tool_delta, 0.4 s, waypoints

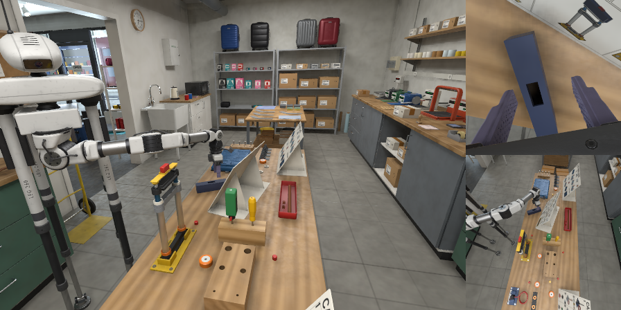R -106 575 1255, -1 100 -2, 29 -2 -96, 64. Base. Camera 685, -1 35 94, 100 3 0

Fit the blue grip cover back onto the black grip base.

R507488528500501501500
